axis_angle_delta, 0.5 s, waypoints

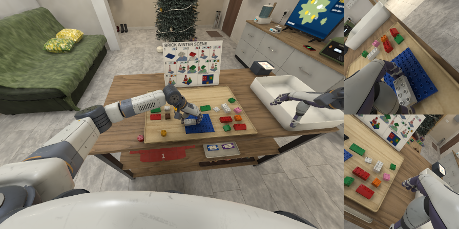R 471 -431 993, 0 0 -100, 98 18 0, 96, tips 15 -12 123, 21 106 124, 4 106 125, -13 107 122, -28 104 102. L 509 -64 831, 0 -1 -100, -15 99 -1, 67, tips 15 -3 124, 23 -85 125, 6 -85 124, -10 -42 57, -22 -42 51. Base. Head 5 51. Camera 125 7 1365, 62 6 -78, 9 -100 0

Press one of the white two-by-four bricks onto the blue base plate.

right position: 0.0 0.0 -0.1
left position: 0.0 0.0 2.9; rotation: 1.00 0.00 -0.01 0.4; gripper: 7.1; thumb: 0.0 -0.1 0.0; index: 0.0 -0.4 0.1; middle: 0.0 -0.4 0.1; ring: 0.0 0.1 0.7; little: 0.1 0.3 0.8
base: 0.0 0.0 0.0
